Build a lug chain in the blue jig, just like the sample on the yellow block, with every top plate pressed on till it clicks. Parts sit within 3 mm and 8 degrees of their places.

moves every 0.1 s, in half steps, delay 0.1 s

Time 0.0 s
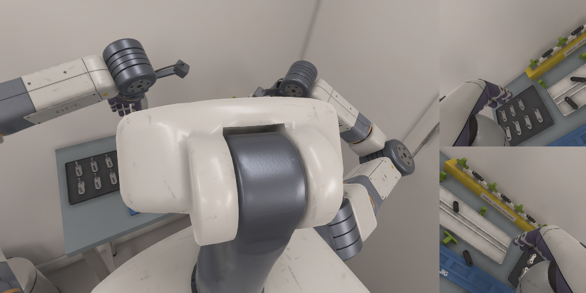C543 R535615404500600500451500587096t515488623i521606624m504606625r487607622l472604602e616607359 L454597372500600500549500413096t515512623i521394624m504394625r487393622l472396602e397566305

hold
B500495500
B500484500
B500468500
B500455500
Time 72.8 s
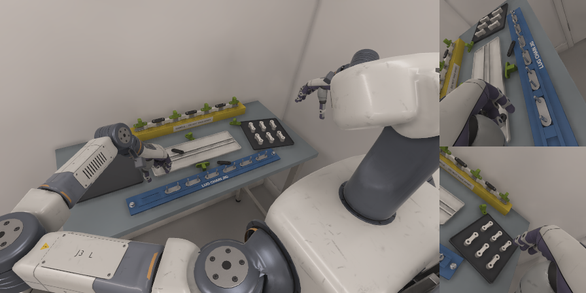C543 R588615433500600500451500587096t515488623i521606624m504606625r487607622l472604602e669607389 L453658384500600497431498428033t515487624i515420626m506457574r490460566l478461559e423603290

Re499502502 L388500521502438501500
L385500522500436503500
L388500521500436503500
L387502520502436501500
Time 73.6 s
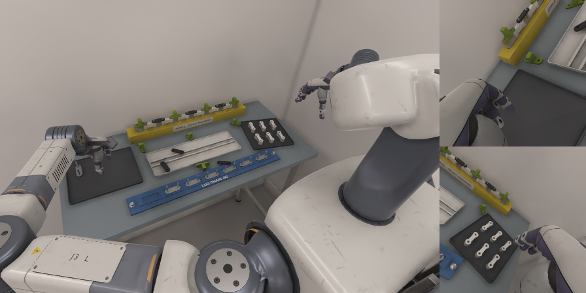C543 R588615433500600500451500587096t515488623i521606624m504606625r487607622l472604602e669607389 L407658393502600499513498401033t515487624i515420626m506457574r490460566l479461560e423600290

L402504520500454503500
L418512517500462503500
L434520513502472501500e509502536
L460528508500482503500
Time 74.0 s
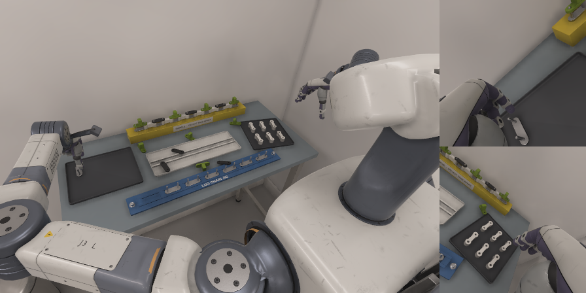C543 R588615433500600500451500587096t515488623i521606624m504606625r487607622l472604602e669607389 L388660397501600499543499410033t515487624i515420626m506457574r490460566l479461560e425601299

L481528505500492503500
L496520502
hold
hold
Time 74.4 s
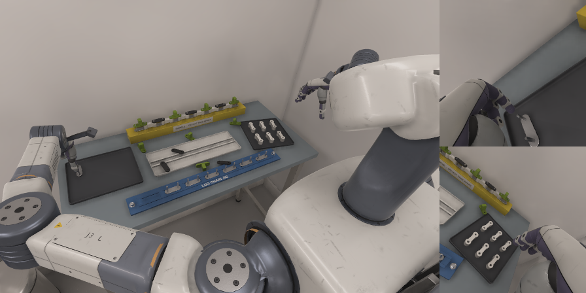C543 R588615433500600500451500587096t515488623i521606624m504606625r487607622l472604602e669607389 L384664397501600500548500412033t515487624i515420626m506457574r490460566l479461560e425602301

hold
L496510507
L493520512
L495528512
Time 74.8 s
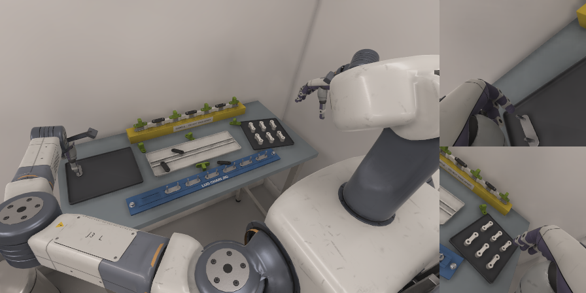C543 R588615433500600500451500587096t515488623i521606624m504606625r487607622l472604602e669607389 L383666398500600500547499412033t515487624i515420626m506457574r490460566l479461560e426603303

L498530506
L502528501
L500520497
L498510499
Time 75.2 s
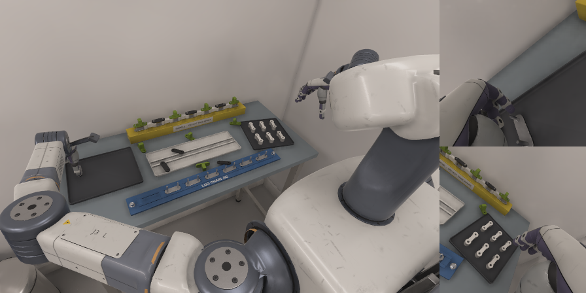C543 R588615433500600500451500587096t515488623i521606624m504606625r487607622l472604602e669607389 L383671399500600500547499412033t515487624i515420626m506457574r490460566l479461560e427606304

L500504500
hold
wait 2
Lt500495500i500505500
hold
